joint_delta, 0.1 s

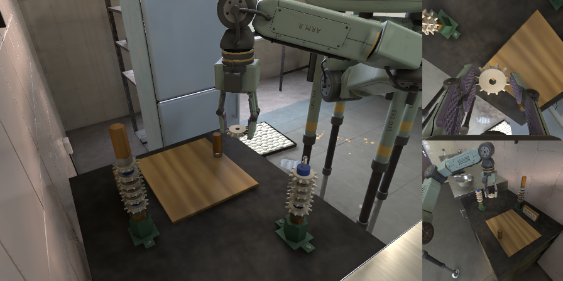R joints -50 114 70 97 63 105 97, 683 -34 224, 0 -1 -100, 48 -88 1, 53. Torso joints 586. Base. Camera 1101 343 525, -57 -64 -51, -73 69 -5

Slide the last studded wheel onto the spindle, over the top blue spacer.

R440498474496500530538495 B500500500
